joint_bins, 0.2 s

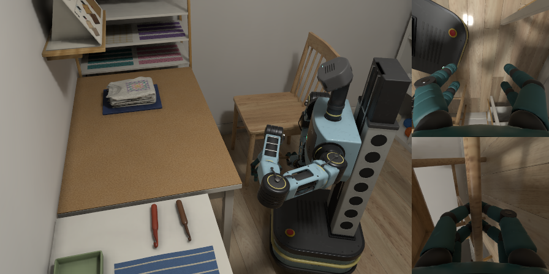R joints -1 44 -90 63 -16 -86 -4, 114 -530 190, 27 -88 -38, -11 37 -92, 0, tips 18 -10 133, 19 -1 129, -19 0 128, -19 -9 132. L joints 97 46 -87 140 -84 92 119, 297 110 603, 5 1 -100, 91 41 6, 79, tips 19 48 131, 19 -48 131, -19 -47 131, -19 47 131. Torso joints 298. Base. Camera 367 1240 1640, 13 -79 -60, -99 -17 0

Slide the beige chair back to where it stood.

128 128 128 128 128 128 128 1 128 128 128 128 128 128 128 128 128 128 128 128 128 128 128 128 128 128 128 182 128 128 128 128 128 128 128 128 128 128 128 128 128 126 133 128
